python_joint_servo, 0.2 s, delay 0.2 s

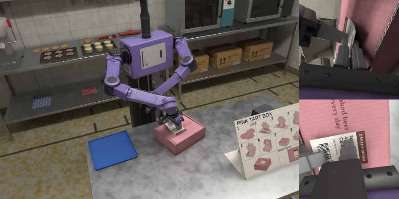R joints 79 35 87 79 -58 -79 -34, 566 -110 941, -3 35 -94, 99 10 0, 0. L joints 80 -16 58 81 -121 -113 -109, 502 -125 946, 92 10 -37, -37 -4 -93, 9. Torso joints 840. Base. Camera 1444 -768 1838, -74 40 -54, 51 86 -7
right.servo_j([1.377, 0.617, 1.513, 1.375, -1.007, -1.374, -0.598])
right.gripper.move(0.000)
left.servo_j([1.401, -0.274, 1.016, 1.412, -2.117, -1.975, -1.902])
left.gripper.move(0.009)
torso.move(0.840)
base.move(0.000, 0.000, 0.000)

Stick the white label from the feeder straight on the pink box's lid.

right.servo_j([1.369, 0.609, 1.510, 1.361, -1.011, -1.368, -0.608])
left.servo_j([1.405, -0.273, 1.021, 1.425, -2.108, -1.990, -1.894])
left.gripper.move(0.012)
